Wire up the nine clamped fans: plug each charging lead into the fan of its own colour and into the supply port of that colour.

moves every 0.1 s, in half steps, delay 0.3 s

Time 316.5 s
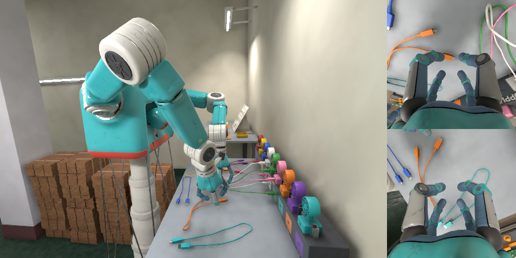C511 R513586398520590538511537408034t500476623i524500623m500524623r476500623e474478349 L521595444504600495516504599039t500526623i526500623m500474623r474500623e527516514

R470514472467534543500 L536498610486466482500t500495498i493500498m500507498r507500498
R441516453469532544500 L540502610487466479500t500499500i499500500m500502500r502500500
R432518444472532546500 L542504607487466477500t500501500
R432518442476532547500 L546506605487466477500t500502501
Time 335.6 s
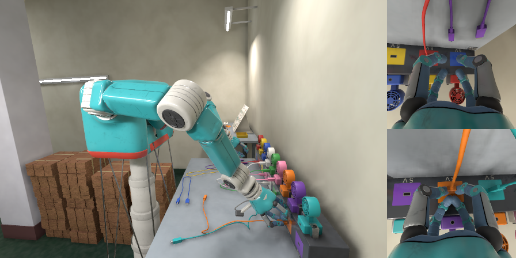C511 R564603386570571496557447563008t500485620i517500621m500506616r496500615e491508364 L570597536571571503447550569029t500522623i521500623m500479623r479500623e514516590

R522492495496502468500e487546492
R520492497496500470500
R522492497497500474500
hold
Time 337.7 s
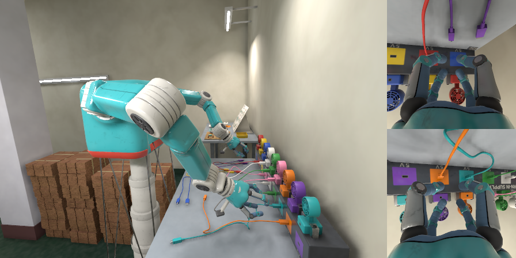C511 R544592395580556520523440576039t500473622i528500623m500525622r475500622e476505346 L571597536571571503447550569029t500522623i521500623m500479623r479500623e514516590

R439500570493440507500t500504500i496500500m500497500r503500500e502494502
R437504573493442507500t500504499i493500498m500493498r507500498e509502509
R439506574493444505500t500516492i476500487m500475487r524500487e518502516
R439506572493446505500t500504499i493500498m500493498r506500498e525506525
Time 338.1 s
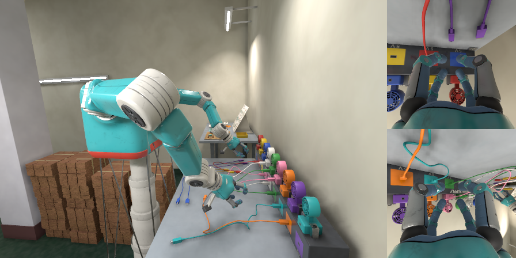C511 R529592411561562549491444582033t500476623i524500623m500523623r477500623e475502346 L571597536571571503447550569029t500522623i521500623m500479623r479500623e514516590

R441510570492450503500t500512495i483500491m500483491r516500492e530506530
R444510568494456503500t500492505i512500507m500514507r487500507e535506538
R451508559496466501500t500492504m500513506e535500540
R458506546496478501500i513500506e531498538
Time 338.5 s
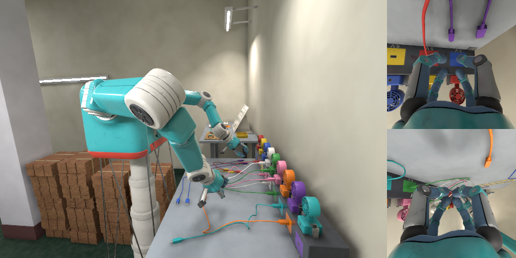C511 R516594427534568565460448575009t500486619i510500617m500509618r490500617e481503351 L570597536571571503447550569029t500522623i521500623m500479623r479500623e514516590

R475502527498488500500m500507502e519498526
Re507498509
Rm500501500
hold
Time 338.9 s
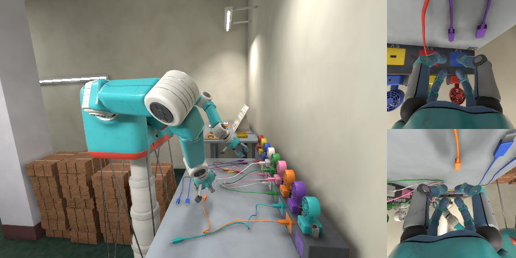C511 R506596438519570569446450567026t500480623i519500623m500519623r481500623e486503357 L571597536571571503447550568029t500522623i521500623m500479623r479500623e514516590

R498502500
R497526506
R496552513
R496556513
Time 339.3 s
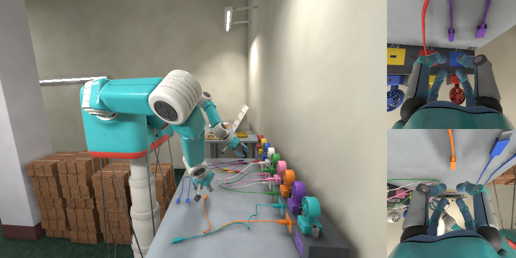C511 R506596439518570569444450566030t500479623i521500623m500521623r479500623e487502358 L571597536571571503447550569029t500522623i521500623m500479623r479500623e514516590

R497546506t500501500i499500500m500499500r501500500
R498528502t500507497i490500496m500490496r510500496
R498514500t500502500i498500500m500498500r502500500
Rt500508497i488500495m500488495r512500495
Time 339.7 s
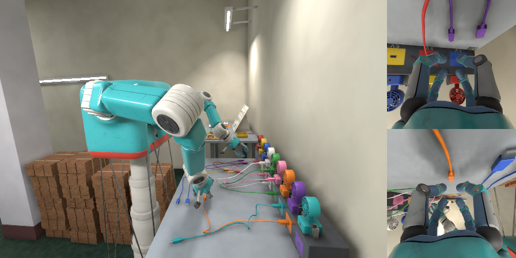C511 R505606441518570569444450566030t500479623i521500623m500521623r479500623e488511360 L571597536571571503447550569029t500522623i521500623m500479623r479500623e514516590

Rt500498501i503500501m500503501r497500501
Rt500502501i499500501m500499501r501500501
Rt500505498i493500497m500494498r506500498
Rt500521487i471500480m500472480r528500480
